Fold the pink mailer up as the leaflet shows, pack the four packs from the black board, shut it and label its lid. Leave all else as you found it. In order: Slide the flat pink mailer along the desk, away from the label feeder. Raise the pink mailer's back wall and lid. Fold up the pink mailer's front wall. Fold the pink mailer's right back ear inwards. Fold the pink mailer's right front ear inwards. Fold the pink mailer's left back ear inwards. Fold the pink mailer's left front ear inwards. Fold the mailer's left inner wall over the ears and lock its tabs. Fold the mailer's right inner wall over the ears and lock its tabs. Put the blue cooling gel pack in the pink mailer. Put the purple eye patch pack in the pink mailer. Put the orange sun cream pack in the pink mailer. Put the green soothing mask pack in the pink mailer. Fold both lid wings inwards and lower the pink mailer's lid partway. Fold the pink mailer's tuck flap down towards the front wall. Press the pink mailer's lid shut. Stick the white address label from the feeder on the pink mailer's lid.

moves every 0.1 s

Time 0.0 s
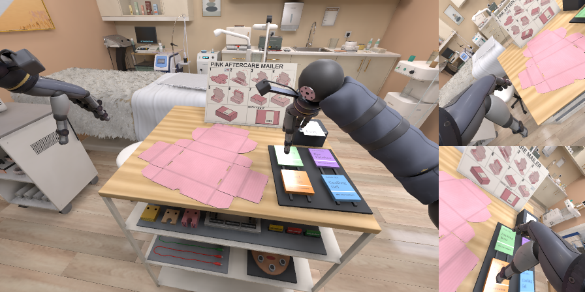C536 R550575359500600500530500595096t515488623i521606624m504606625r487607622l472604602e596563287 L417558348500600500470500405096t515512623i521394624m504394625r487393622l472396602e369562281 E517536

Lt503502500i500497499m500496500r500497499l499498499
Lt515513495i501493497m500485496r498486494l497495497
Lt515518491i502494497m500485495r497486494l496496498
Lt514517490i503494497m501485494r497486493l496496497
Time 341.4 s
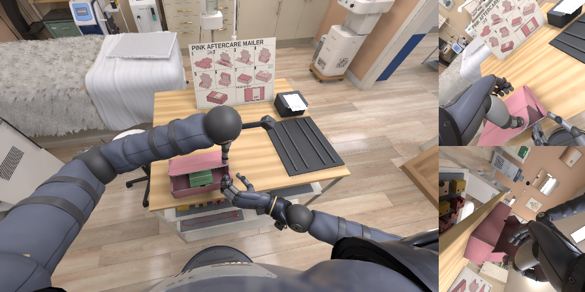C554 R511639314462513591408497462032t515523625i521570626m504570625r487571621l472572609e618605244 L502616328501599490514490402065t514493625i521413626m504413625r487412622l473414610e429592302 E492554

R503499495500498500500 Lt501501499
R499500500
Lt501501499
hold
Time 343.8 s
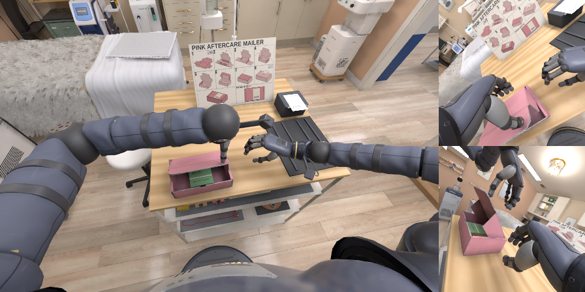C554 R530639337437577509432439540032t515523625i521570626m504570625r487571621l472572609e624572282 L501615329501599490514490401065t515493624i521413626m504413625r487412622l473413610e424578306 E492554

R494503508472509509500 L500500500
R494505506473510510500 L500500501t500501500e498491502
R493506504473510511500 L499500500e498490502
R491507502473510512500
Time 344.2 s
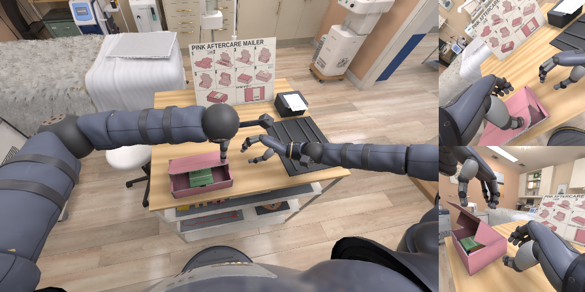C554 R526641339423563487451455574032t515523625i521570626m504570625r487571621l472572609e621574286 L501615329501599490513490401065t515493624i521413626m504413625r487412622l473413610e423573307 E492554

R490508501474510513500 L499499500
R490509500475510513500
R489509499475511513500
R489509499474511513500 L499500500
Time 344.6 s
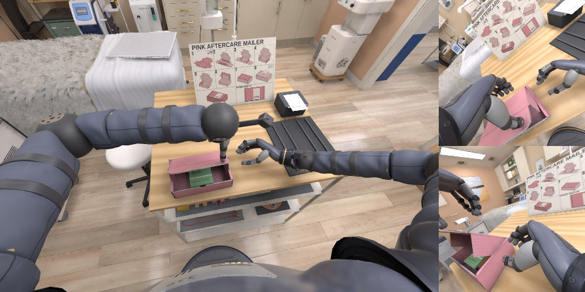C554 R521644339410539480471479593032t515523625i521570626m504570625r487571621l472572609e618580288 L501615329501599490513490401066t515493624i521413626m504413625r487412622l473413610e423573307 E492554

R489510499474510513500
R488510499475510513500
R489509498477510512500 L499500500
R494505498486506507500
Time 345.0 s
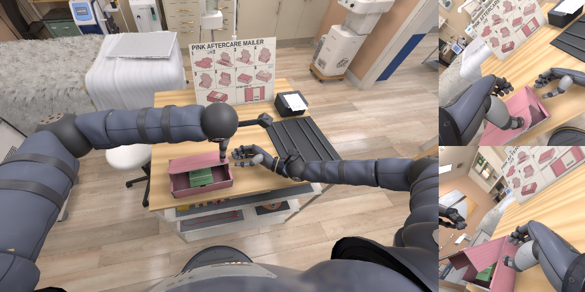C554 R517646339403517483484507599032t515523625i521570626m504570625r487571621l472572609e614587288 L501615329501599490513490401066t515494624i521413626m504413625r487412622l473413610e423573307 E492554

R498501499
Re499498503
hold
hold
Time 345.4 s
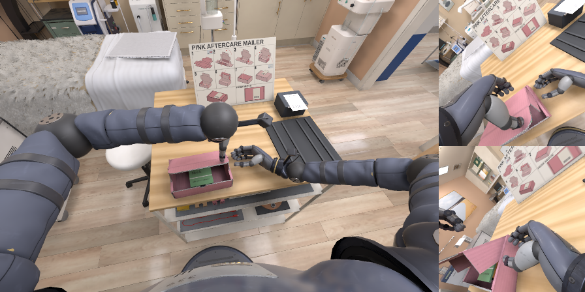C554 R516647339402514484486510598032t515523625i521570626m504570625r487571621l472572609e614587289 L500615329501599490513490401066t515493624i521413626m504413625r487412622l473413610e422572307 E492554

Ri500501500
Rt500492501i500511500m500505500r500501500
Rt499472500i500526497m500522499r500513501l500506500
Rt499455492i500543490m500541494r500533497l499516498
Rt500454483i500546482m500545487r500549488l495538487
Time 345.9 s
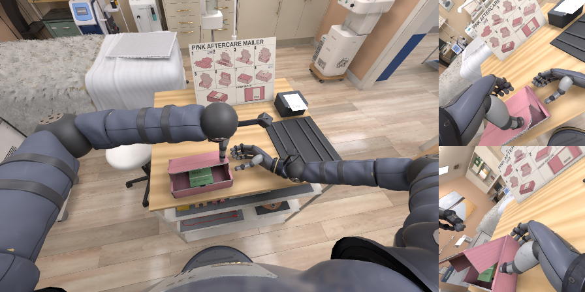C554 R516647339402514484486510598068t514505626i521589625m504585625r487579622l472576610e614586289 L500615329501599490513490401066t515493624i521413626m504413625r487412622l473413610e422572307 E492554

Rt500468483m500536485r500544483l496542478
Rt499485489i500515490m500519489l498531479
Rt501495495m500509494l502514487 Lt500501500
Rt501498497r500503497l501506493 L500500500
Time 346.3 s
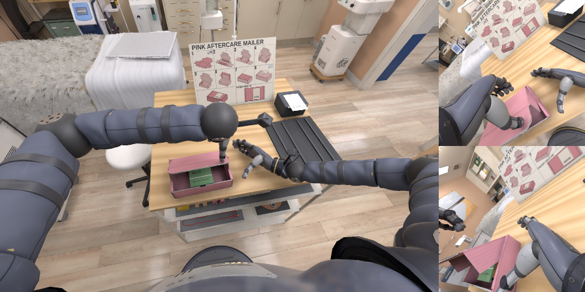C554 R516647339402514484486510598096t514464608i521629607m504629609r487629606l469623586e614586289 L500615329501599490513490401066t515493624i521413626m504413625r487412622l473413610e422572307 E492554

R499500500t501504503i500496504m500495505r500495505l503496505
R496499499t500512509i500488510m500488510r500488510l502489511
R492499498m500487510r500488509l502490510 Lt501501500
R491499498t500509507i500488509r500492506l501496504
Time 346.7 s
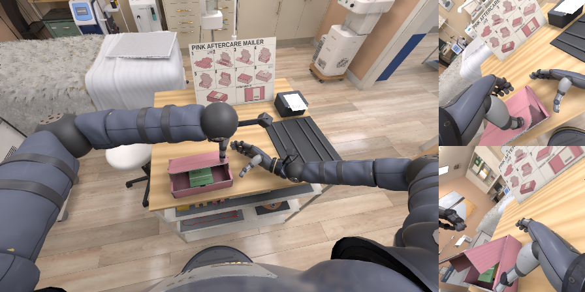C554 R515646338402514484486510598096t515473614i521620615m504619618r487620614l471615594e614587289 L501615329501599490513490401066t515494624i521413626m504413625r487412622l473413610e422572307 E492554

R491499498t500505503i500495503m500494503r500495504l500496503
R491498498t500504502i500496503m500497502r500496503
R491498497t500501501i500498501m500499500
R491499498t500501500i500493503m500497501
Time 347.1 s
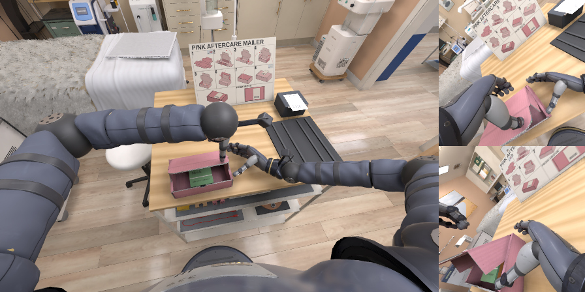C554 R511646338402514484486510598096t515479618i521614620m504614621r487615618l472611597e613589289 L501615329501599490513490401066t515494624i521413626m504413625r487412622l473413610e423572307 E492554

R491499498t500496497i500499500m500499500
R491499498t500502500i501500500m500501500
R491499498t500511504i500496502m500498501
R493499498t500502501i500501499m500500501
